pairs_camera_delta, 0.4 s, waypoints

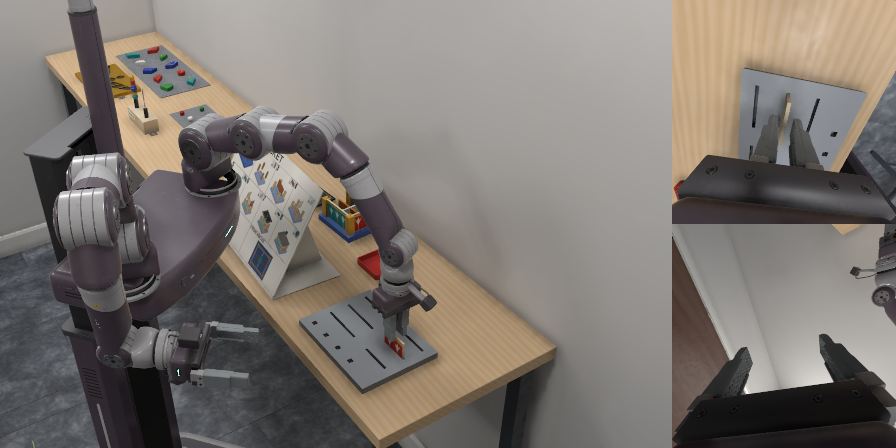R -152 228 1384, 100 9 -4, 9 -61 79, 94. L 129 233 1757, 2 82 57, -84 32 -44, 20. Base. Camera 1238, -2 -83 -56

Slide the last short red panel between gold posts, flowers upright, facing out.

R: position x=+0 y=+0 z=+0 rotation rx=-0.1 ry=-0.4 rz=-0.3 | L: position x=+0 y=+13 z=+8 rotation rx=-0.3 ry=+0.8 rz=-0.2 | base forward=+0 left=+0 turn_left=+0.0
